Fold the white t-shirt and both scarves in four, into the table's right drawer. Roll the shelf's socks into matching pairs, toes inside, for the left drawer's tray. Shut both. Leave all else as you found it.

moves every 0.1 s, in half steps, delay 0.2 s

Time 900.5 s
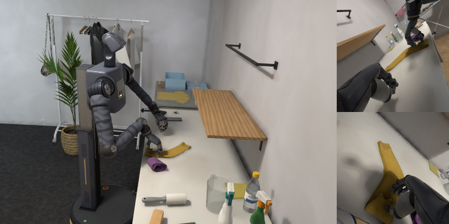C520 R489727668496600499600504500035t515522624i521572625m504572625r487572622l472575609e427689603 L500721741521592467450539577000t510457620i521452625m503449626r487449622l473447609e427649824

R498506504501500474500t500498500i500502500m500502500r500502500l500502500
R498506504501500474500t501498500m500501500l500501500
R496506502501500474500
R496506502501500474500
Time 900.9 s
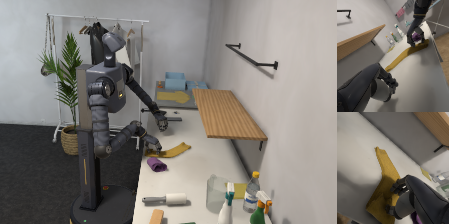C520 R489727668515599500599485500039t514520624i521574625m504574625r487574622l472577609e419689601 L500721741521592467450539577000t510457621i521452625m503449626r487449622l473447609e427649824

R496506502501500474500t501499501 Lt499500500
R494508501501500474500e462482460
R494508501501500474500e466480460
R498510502500500484500
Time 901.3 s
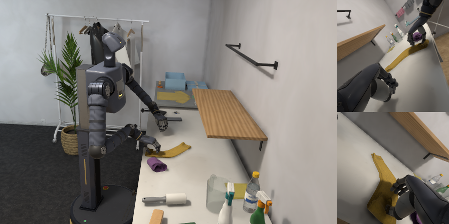C520 R488726668534594500594466501039t515520624i521574625m504574625r487575622l472577609e413689600 L500721741521592467450539577000t510457621i521452625m503449626r487449622l473447609e427650824

Rt501496501
hold
Rt501495500
R502510500500502498500t500498500r500497500l500497500
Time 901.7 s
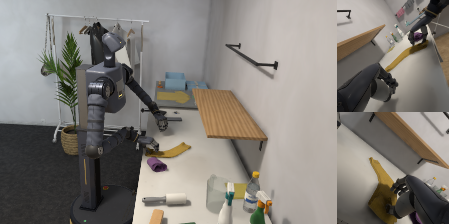C520 R488726669543590500590457501037t515522624i521574625m504574625r487575622l472577609e411689599 L500721741521592467450539577000t510457621i521452625m503449626r487449622l473447609e427649824

R500512500499502492500t501504500i500497500m500499500r500494500l500494500
R496512500499500488500t500501500m500497500r500497500l500497500
R494512499499500486500t500505499i500496499r500496500l500496500
R494510499500502484500t501515496i500490498m500494499r500496500l500497500
R494510501500502482500t500497501i500499500m500498500r500497500
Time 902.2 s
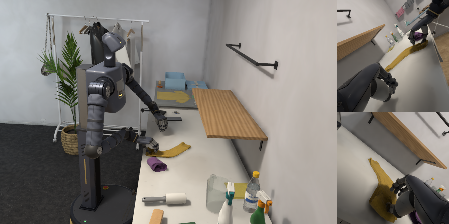C520 R487726668549587500587451501031t515527624i521572625m504573625r487571622l472572609e408689599 L500721741521592467450539577000t510457621i521452625m503449626r487449622l473447609e427649824

R494508501500500482500t500505499i500496499m500497499r500497500l500497500
R492506501500500484500t499493503i500501502m500498501
R492506501499500486500t500504500i500497500m500498500r500497500l500497500
R494506501501500490500t502518493i499489497m500494498
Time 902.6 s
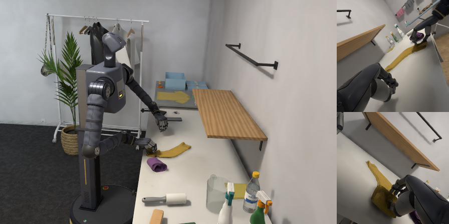C520 R486727668559580500580441501019t516534622i521567624m504569625r487567622l472569609e405689600 L500721741521592467450539577000t510457621i521452625m503449626r487449622l473447609e427649824

R496506502501500494500t499497501i500497500m500497500r500497500l501496500
R498506502t499494503i500498501m500497501r500497500
R496506502t499491505m500498502r500496500l500496500 Lm500501499
R496508502t500497502i500497501m500496501
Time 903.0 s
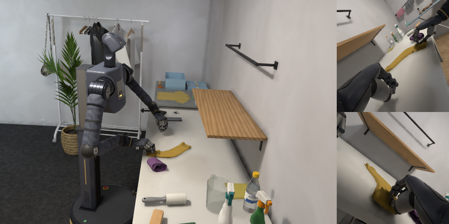C520 R485727668565576500576435501007t516540621i521561624m504564624r487564622l472565609e404689600 L500721741521592467450539577000t510457621i521452625m503449626r487449622l473447609e427649824

R496508502500500498500t501500500i500498499m500498499r500495500l500495500
R496508502t501513495i500490497m500495498r500495500l500495500
R498508502t500499500i500497499m500498499r500495500l500495500
Rt500507497i500494498m500496499r500496500
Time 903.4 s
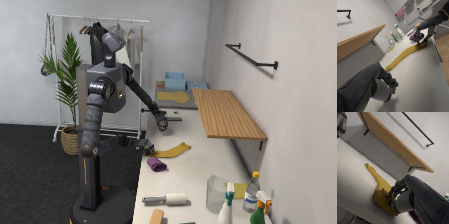C520 R484728668566576501576434501006t516539623i521559625m504561625r487559622l472561609e403689600 L500721741521592467450539577000t510457621i521452625m503448626r487449622l473447609e427649824

Rt502518492i499489496m500494498
R504502502499500510500t504530483i499482492m501491496
R504502502498502522500t504527484 Lm501502499
R506500503499502528500t504521488r500499500l500498500
